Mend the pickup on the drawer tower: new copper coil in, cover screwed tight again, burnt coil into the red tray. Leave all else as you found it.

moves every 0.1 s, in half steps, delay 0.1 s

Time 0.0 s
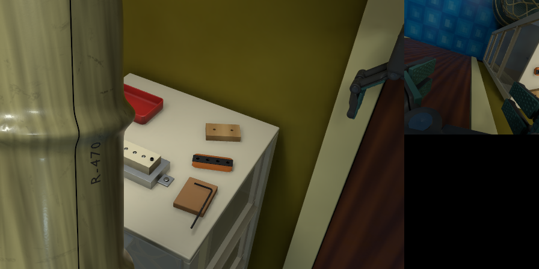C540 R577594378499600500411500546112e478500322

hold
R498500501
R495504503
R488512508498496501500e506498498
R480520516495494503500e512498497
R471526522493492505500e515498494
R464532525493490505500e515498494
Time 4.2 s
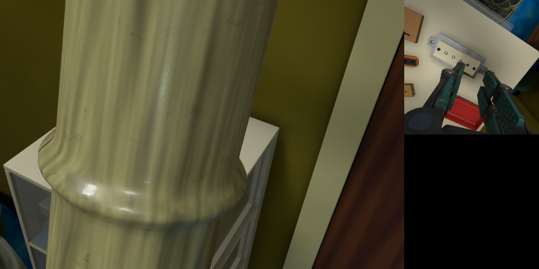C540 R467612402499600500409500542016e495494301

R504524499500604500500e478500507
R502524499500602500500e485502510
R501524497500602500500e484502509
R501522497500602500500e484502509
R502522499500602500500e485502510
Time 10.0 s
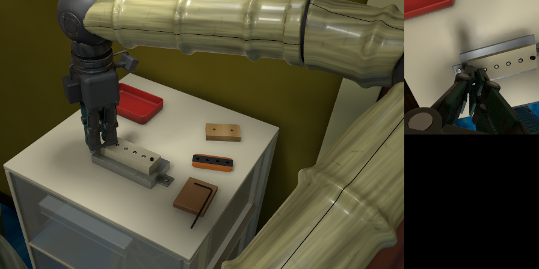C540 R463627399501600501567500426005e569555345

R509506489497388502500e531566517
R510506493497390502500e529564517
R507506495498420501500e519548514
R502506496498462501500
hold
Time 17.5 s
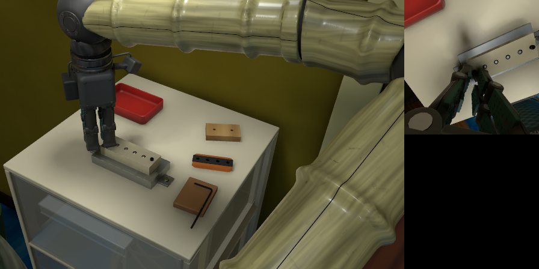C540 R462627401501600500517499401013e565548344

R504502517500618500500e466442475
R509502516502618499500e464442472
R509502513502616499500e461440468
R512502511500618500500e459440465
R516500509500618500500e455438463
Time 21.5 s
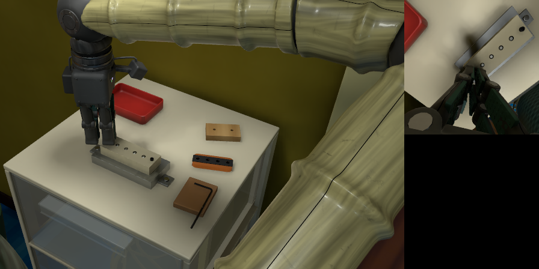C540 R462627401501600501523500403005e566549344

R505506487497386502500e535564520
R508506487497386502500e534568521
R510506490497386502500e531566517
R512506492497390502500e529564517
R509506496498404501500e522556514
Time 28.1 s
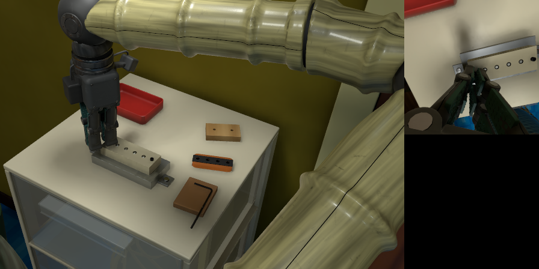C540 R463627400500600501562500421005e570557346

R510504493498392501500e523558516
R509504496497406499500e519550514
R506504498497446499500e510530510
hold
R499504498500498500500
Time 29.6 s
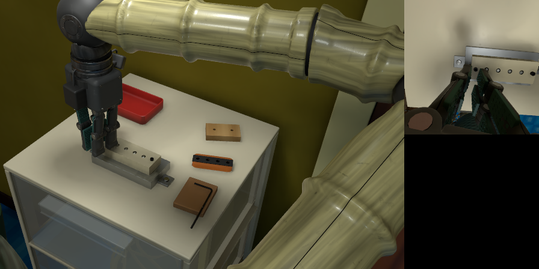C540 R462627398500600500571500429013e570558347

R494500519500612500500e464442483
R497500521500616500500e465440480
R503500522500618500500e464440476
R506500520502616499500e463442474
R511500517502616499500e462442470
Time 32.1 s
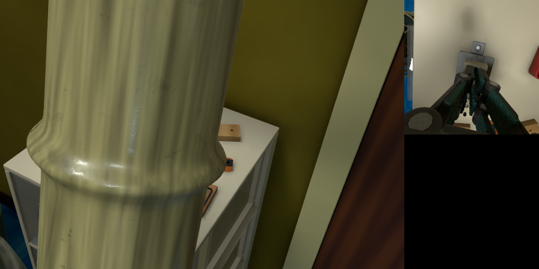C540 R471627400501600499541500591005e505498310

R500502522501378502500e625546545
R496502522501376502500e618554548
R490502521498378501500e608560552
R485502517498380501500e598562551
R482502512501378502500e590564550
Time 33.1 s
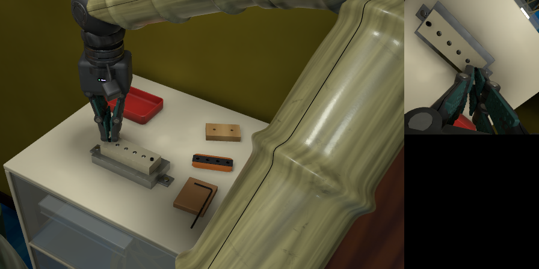C540 R464627407501600500403501477005e551528335

R483504485499378503500e552570540
R485504481497378502500e548570535
R490504478497378502500e546570532
R494504477497380502500e545568527
R499504477498384504500e545566523
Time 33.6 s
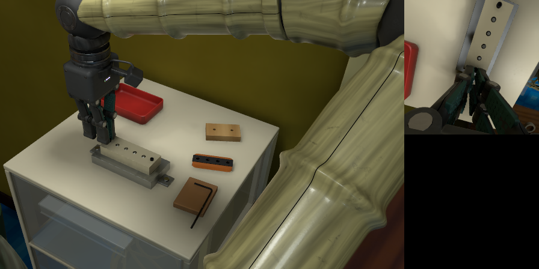C540 R461627403501600500477501403005e562545343

R504504478498384504500e542566519
R508504480498388501500e538566517
R510504483498390501500e537566516
R514504485498390501500e535566515
R517504489497388502500e533566513
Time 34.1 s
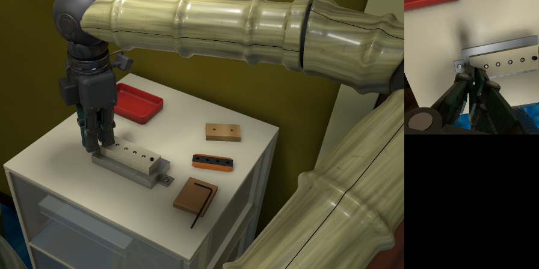C540 R462627398501600501572500431005e571560347

R519504492497390502500e530564511
R517504496498396501500e525560512
R512504499500428500500e516540509
R504502499e505518504
hold
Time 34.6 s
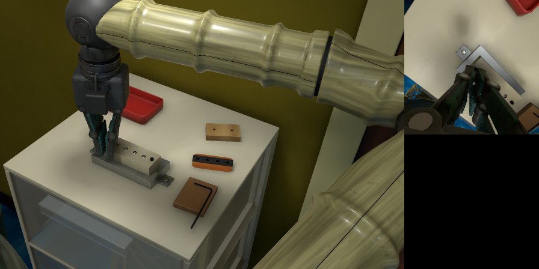C540 R466627397500600501600500505005e577571349

hold
R500502500498498501500
hold
hold
R500488500
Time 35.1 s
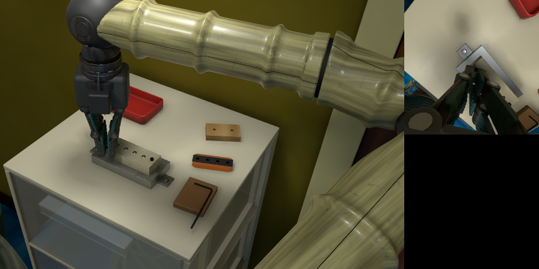C540 R466627397500600500600500506005e577571349

R500476500
R500464500
R502460503502502499500
R508470509500514500500e499486491
R518486512500532500500e505492487
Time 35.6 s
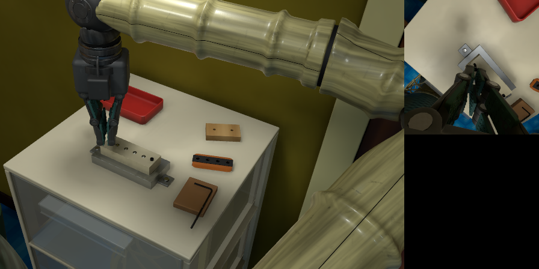C540 R467618397500600500600500502005e576567347

R533498523500556500500e511488478
R545500530502574499500e512478468
R551500535501586497500e512474465
R554500536499592498500e511476466
R552498537500590500500e507476468
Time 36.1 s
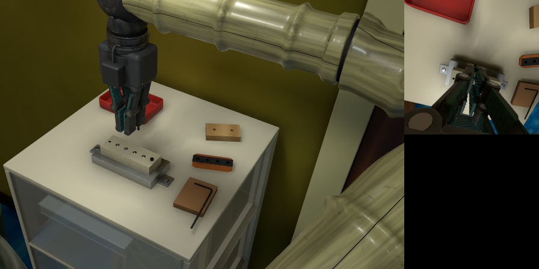C540 R479618405500600499579499439005e579562339

R555500538502592499500e506474469
R554498536502592499500e502474472
R552500537501592497500e500476476
R552500537501590497500e497476478
R554498536502590499500e499476477
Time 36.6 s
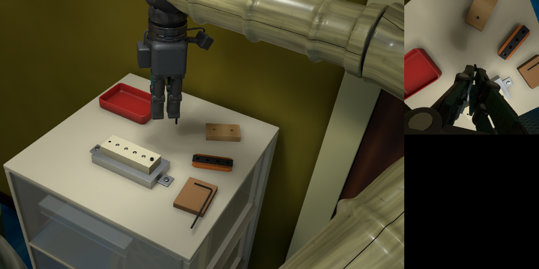C540 R492618414500600499514499401005e580557333

R554498536502592499500e496476481
R554500536502592499500e493478486
R553500539501592497500e490478490
R551500535499588498500e489478491
R542502529502574499500e490480492
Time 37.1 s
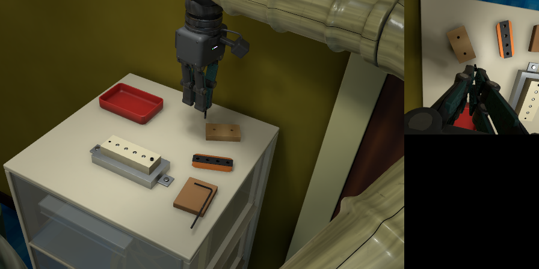C540 R508618425500600499429499430005e578550328

R533510523502558499500e495488496
R522522514502538499500e498498501
R510534508500518500500
R503526501500506500500
R500508500
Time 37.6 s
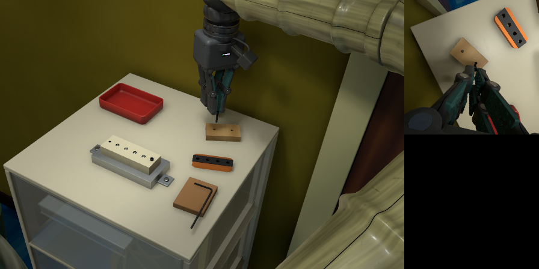C540 R513624429500600500411500455005e578550328

hold
hold
R498500501
R494502499
R493506497
R494510499
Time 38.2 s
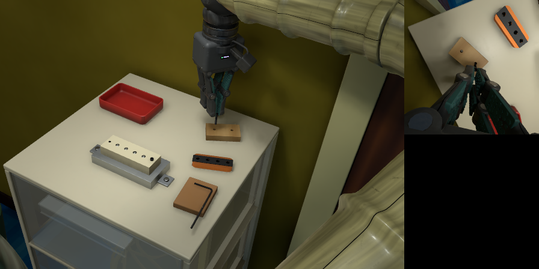C540 R512625428500600500411500455005e577550329

R497512499
R500512500
R500512500
R500512500
R500512500
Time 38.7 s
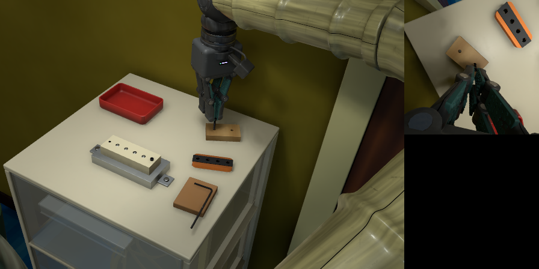C540 R512628428500600500411500455005e578551329

R500510500
R497510499
R497512499e505510504
R500512500
R500512500
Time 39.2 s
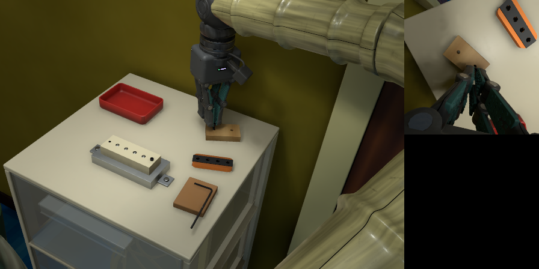C540 R512631428500600500411500455005e578552330

R500500500
hold
hold
hold
hold
hold
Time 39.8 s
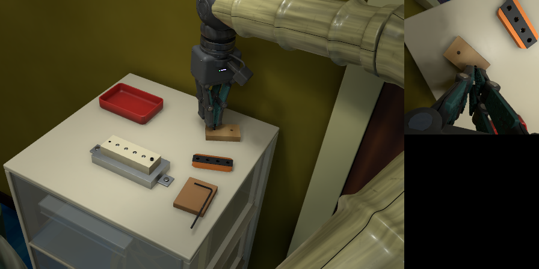C540 R512631428500600500411500455005e578552330

R500500500500500500510
R500500500500500500507
hold
hold
R498496501
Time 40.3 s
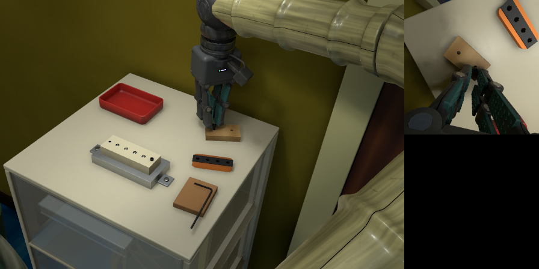C540 R512631428500600500411500455013e578552330

R497482499
R498468497500504500508
R493468490500516500500
R488478482500532500500e491478484
R481488469500556500500e490470478
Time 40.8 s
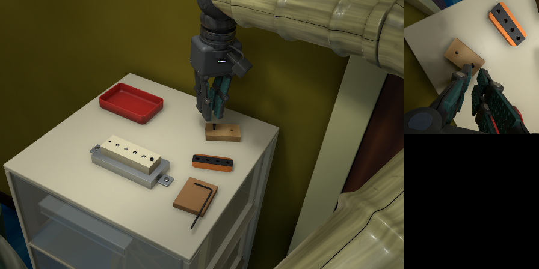C540 R511625426500600500406500466014e577548327

R476496458500574500500e482458471
R471498450500584500500e475448466
R468498449500590500500e471446464
R471498450500592500500e466444465
R471498447500592500500e461442464
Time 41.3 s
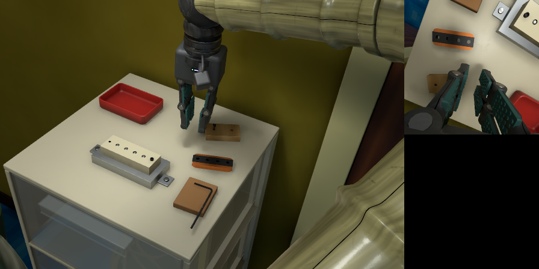C540 R504624415500600501406500534021e572537320

R469498448500592500500e457440462
R469498448498592501500e450438462
R469498448498590501500e444438461
R469498448500590500500e437438458
R469498448500590500500e431438455
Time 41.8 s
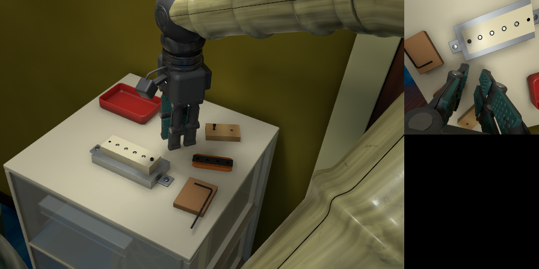C540 R496625401500600500463500593021e559521310

R469498451498590501500e426440456
R475500459498580501500e429450464
R480502468500570500500e434458470
R488508479500562500500e440466480
R495512489500558500500e443472491
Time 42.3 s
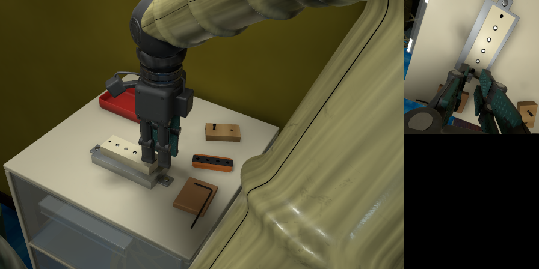C540 R489625389501600501542499591021e537504299

R497514495500550500500e449478496
R498510497500542500500e457482498
R499506498500526500500e473490499
R498504501500510500479
R498506501500500500500
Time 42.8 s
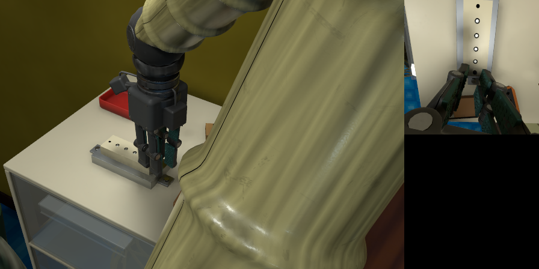C540 R489627388500600500568500573020e528501298

hold
hold
R498504501500494500500
R501504504500454500500
R504504509499408498500e590542525
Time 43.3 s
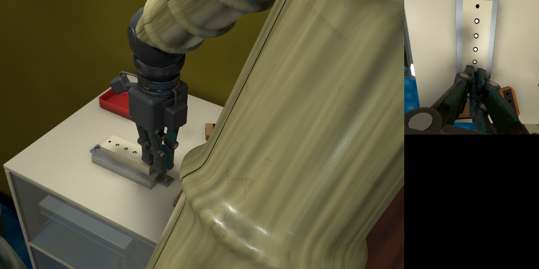C540 R489628389501600501558499581005e531502298

R503504512498386501500e613560534
R500506514498380501500e611568538
R496506515500380500500e596570538
R493506515500380500500e583568540
R489506512500380500500e576568540
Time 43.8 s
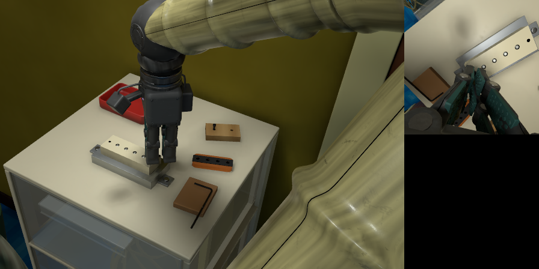C540 R489627393501600500457500590005e556518307

R488506511500380500500e570568542
R486506507499380503500e562568540
R483506504499380503500e553566539
R482506502501380502500e546564536
R482506498501382502500e541564535
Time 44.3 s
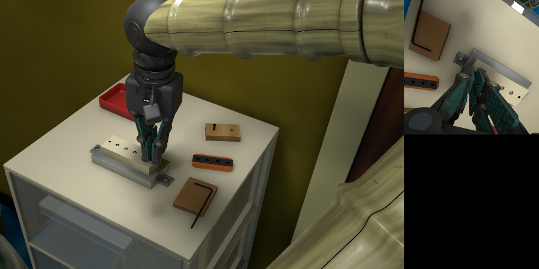C540 R486627395501600500400501503005e571534317

R482506495499382503500e540562533
R483508492499382503500e538562530
R485508489499382503500e535562527
R488508486499384503500e533560523
R490508485499388503500e532558522
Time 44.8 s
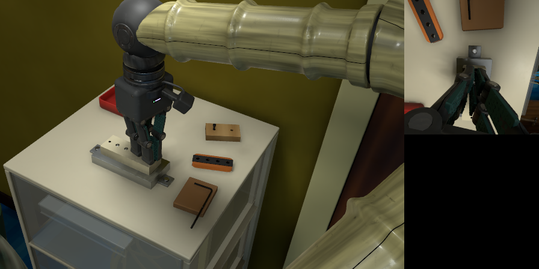C540 R483627393501600501450501413005e579549324

R493508483498386501500e531560520
R496508483497386502500e530560518
R499508484497388502500e529560514
R501508484498388504500e528560512
R503508486497390502500e527556511
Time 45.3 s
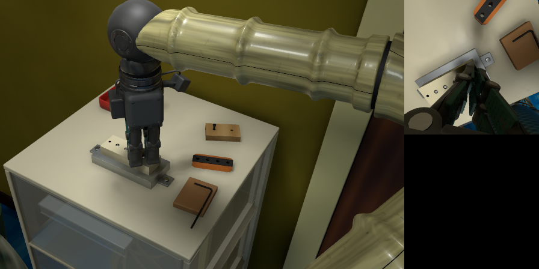C540 R483627390502600501549500413005e586562328

R507508488497392502500e524556510
R508508490497390502500e524558510
R507508493497402502500e520550508
R504508495497442502500e512534507
hold
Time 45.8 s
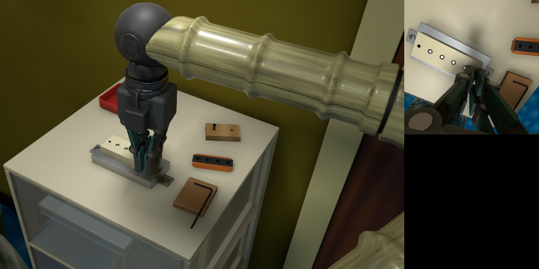C540 R485627388501600501597500475005e590572330

R496508498
R496508498498498501500
R496508498498498501510
R496506498498498501507
R496506498498512501500
R497504502498552501500e493484497
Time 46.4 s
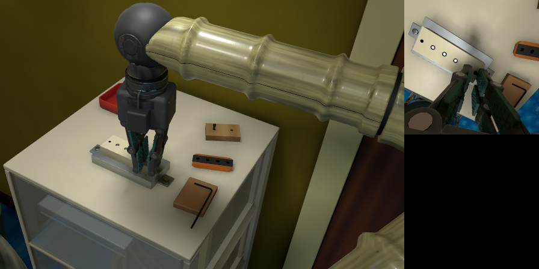C540 R485627388501600501597500477013e590573330

R492504506498588501500
R491504511500602500500e482458495
R492504513499608498500e479454495
R495504513500608500500e478454493
R497504517500610500500e478452489
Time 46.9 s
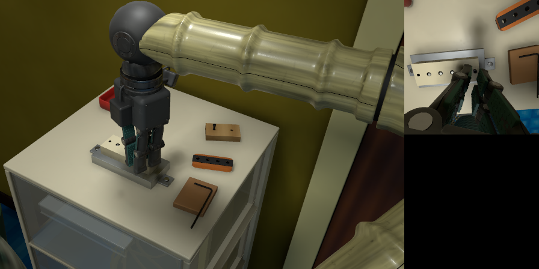C540 R483627389500600500557500418012e587564329

R501504516500612500500e477454487
R501504516500612500500e477454487
R506504515500614500500e477452484
R509504513500614500500e476452480
R512504511500614500500e474450476
